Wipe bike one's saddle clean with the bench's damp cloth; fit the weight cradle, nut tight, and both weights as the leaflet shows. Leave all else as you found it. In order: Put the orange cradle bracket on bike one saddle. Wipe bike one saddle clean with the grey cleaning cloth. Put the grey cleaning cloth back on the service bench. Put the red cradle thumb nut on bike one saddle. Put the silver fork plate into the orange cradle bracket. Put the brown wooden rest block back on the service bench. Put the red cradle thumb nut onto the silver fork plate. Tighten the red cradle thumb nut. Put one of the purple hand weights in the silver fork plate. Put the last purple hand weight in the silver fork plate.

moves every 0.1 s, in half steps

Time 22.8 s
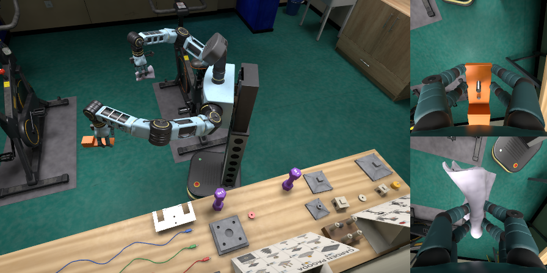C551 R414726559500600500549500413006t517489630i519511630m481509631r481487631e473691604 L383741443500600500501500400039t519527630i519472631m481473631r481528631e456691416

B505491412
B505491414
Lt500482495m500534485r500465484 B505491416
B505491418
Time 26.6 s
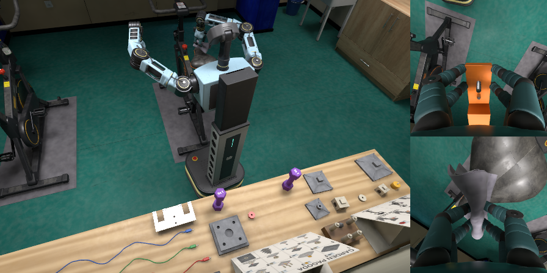C551 R497741667498597525455522413007t517488630i519510630m481508630r481487631e573695630 L399741615500600500417500444039t519527630i519473631m481473631r481528631e417691540

R452592536529500507500
R475584522519500506500
R488564532517500507500
R491544556520500510500
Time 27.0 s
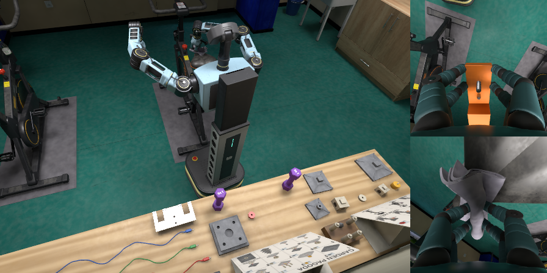C551 R492753671495594535455529416007t517487631i519510630m481508630r481487631e568700630 L399741615500600500417500444039t519527630i519473631m481473631r481528631e417691540

R489524578527498514500
R490516589528498517500
R504514591526500518500
R523512582519500520500t502525487
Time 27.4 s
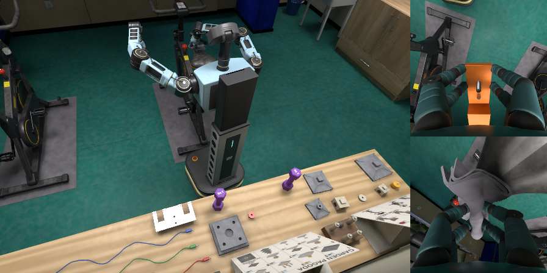C551 R489755686487587548452537420007t517486631i519509629m481508630r481487631e568703631 L399741614500600500417500444039t519527630i519473631m481473631r481528631e417691540

R546510547507502519500
R563508505493500515500
R567508464481500509500i500470481
R559508434472500502500e562496502
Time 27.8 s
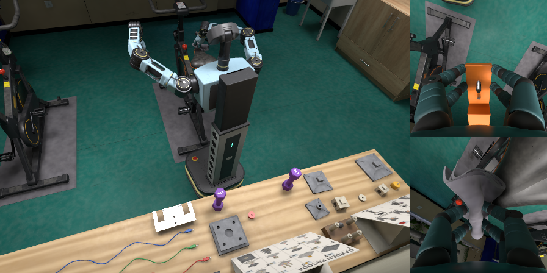C551 R498755687481587545450530419006t517486631i519508629m481508630r481487631e578704632 L399741615500600500417500444039t519527630i519473631m481473631r481528631e417691540

R542502415470498495500e542488498
R526496401470498489500
R508496396472498483500
R498498395475500480500
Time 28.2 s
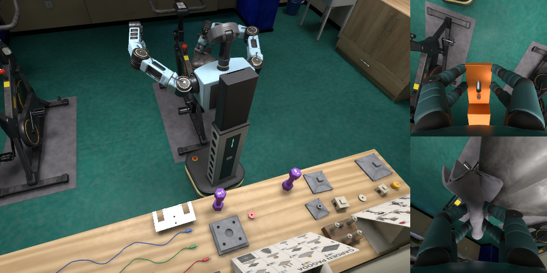C551 R502754672486594531453521415006t517486631i519509629m481508630r481487631e584702632 L399741614500600500417500444039t519527630i519473631m481473631r481528631e417691540

R500500398475502480500
R510502398476502484500
R524500401478502489500i500469480
R533500399479500494500
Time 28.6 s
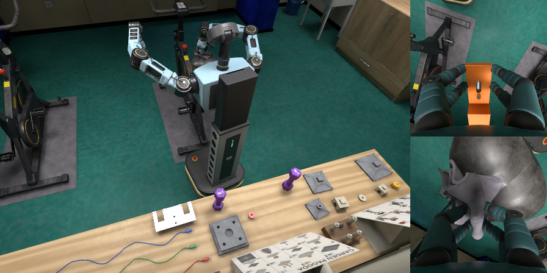C551 R502753658493597521454516413007t517487631i519509630m481508630r481487631e582700632 L399741615500600500417500444039t519527630i519473631m481473631r481528631e417691540

R540502401481500494500
R542506404482500497500
R540510416485502495500
R535512431
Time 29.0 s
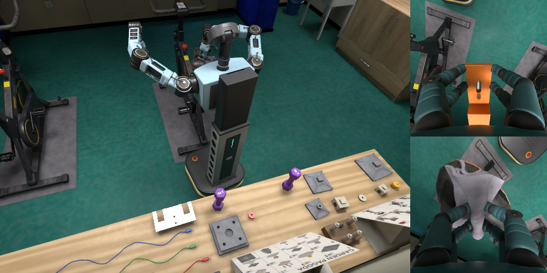C551 R509753642496599513454510412007t517487630i519510630m481509631r481487631e587699631 L399741614500600500417500444039t519527630i519473631m481473631r481528631e417691540

R526512456490502497500
hold
R507508490494500498500
hold
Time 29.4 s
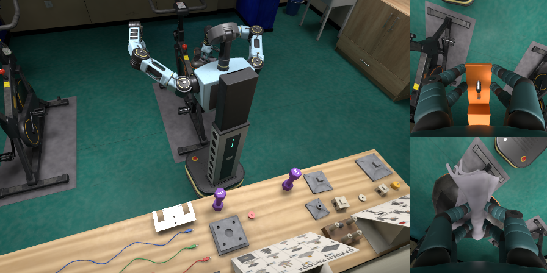C551 R511753638496599511454508412007t517487630i519510630m481509631r481487630e590700631 L399741615500600500417500444039t519527630i519473631m481473631r481528631e417691540

hold
hold
R501510477497500497500e494496500
R497512455495500496500
R482514434496500493500
